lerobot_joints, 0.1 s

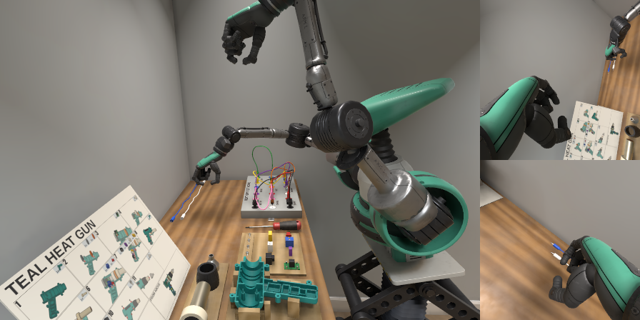R joints 122 46 -99 85 89 -63 36, 650 -180 142, -2 12 -99, 99 12 -1, 12, tips 17 28 107, 17 66 108, 6 44 74, -10 40 66, -21 39 59. L joints 145 9 -35 44 58 -115 -17, 479 134 568, 34 20 -92, -72 68 -13, 13, tips 17 -27 107, 17 -66 107, 6 -44 75, -10 -40 66, -21 -39 59. Torso joints 181. Base. Camera 412 848 536, 10 -96 -27, -99 -9 -5
{"right_j1.pos": 122.1, "right_j2.pos": 46.0, "right_j3.pos": -98.7, "right_j4.pos": 84.6, "right_j5.pos": 88.7, "right_j6.pos": -62.8, "right_j7.pos": 36.4, "right_grip.pos": 13, "right_thumb_x.pos": 17.4, "right_thumb_y.pos": 27.7, "right_thumb_z.pos": 106.9, "right_index_x.pos": 17.3, "right_index_y.pos": 65.9, "right_index_z.pos": 108.0, "right_middle_x.pos": 6.3, "right_middle_y.pos": 43.5, "right_middle_z.pos": 74.5, "right_ring_x.pos": -9.8, "right_ring_y.pos": 40.0, "right_ring_z.pos": 66.0, "right_little_x.pos": -21.1, "right_little_y.pos": 38.9, "right_little_z.pos": 59.4, "left_j1.pos": 145.1, "left_j2.pos": 9.3, "left_j3.pos": -34.8, "left_j4.pos": 43.9, "left_j5.pos": 57.7, "left_j6.pos": -115.5, "left_j7.pos": -17.2, "left_grip.pos": 13, "left_thumb_x.pos": 17.4, "left_thumb_y.pos": -27.3, "left_thumb_z.pos": 106.7, "left_index_x.pos": 17.3, "left_index_y.pos": -66.4, "left_index_z.pos": 107.4, "left_middle_x.pos": 6.4, "left_middle_y.pos": -43.5, "left_middle_z.pos": 74.5, "left_ring_x.pos": -9.8, "left_ring_y.pos": -40.0, "left_ring_z.pos": 66.1, "left_little_x.pos": -21.3, "left_little_y.pos": -38.9, "left_little_z.pos": 59.4, "t1.pos": 181.2, "forward.pos": 0.0, "left.pos": 0.0, "turn_left.pos": 0.0}

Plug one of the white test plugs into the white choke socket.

{"right_j1.pos": 118.9, "right_j2.pos": 46.0, "right_j3.pos": -98.4, "right_j4.pos": 80.2, "right_j5.pos": 91.9, "right_j6.pos": -57.2, "right_j7.pos": 38.6, "right_grip.pos": 13, "right_thumb_x.pos": 17.4, "right_thumb_y.pos": 27.7, "right_thumb_z.pos": 106.9, "right_index_x.pos": 16.7, "right_index_y.pos": 66.0, "right_index_z.pos": 107.8, "right_middle_x.pos": 6.3, "right_middle_y.pos": 43.4, "right_middle_z.pos": 74.2, "right_ring_x.pos": -9.8, "right_ring_y.pos": 40.4, "right_ring_z.pos": 66.5, "right_little_x.pos": -20.8, "right_little_y.pos": 38.9, "right_little_z.pos": 59.4, "left_j1.pos": 145.2, "left_j2.pos": 9.3, "left_j3.pos": -34.8, "left_j4.pos": 43.7, "left_j5.pos": 57.7, "left_j6.pos": -115.5, "left_j7.pos": -17.2, "left_grip.pos": 13, "left_thumb_x.pos": 17.4, "left_thumb_y.pos": -26.9, "left_thumb_z.pos": 106.8, "left_index_x.pos": 17.3, "left_index_y.pos": -66.8, "left_index_z.pos": 107.4, "left_middle_x.pos": 5.6, "left_middle_y.pos": -43.3, "left_middle_z.pos": 74.8, "left_ring_x.pos": -9.8, "left_ring_y.pos": -40.1, "left_ring_z.pos": 65.7, "left_little_x.pos": -20.9, "left_little_y.pos": -39.1, "left_little_z.pos": 59.1, "t1.pos": 180.8, "forward.pos": 0.0, "left.pos": 0.0, "turn_left.pos": 0.0}
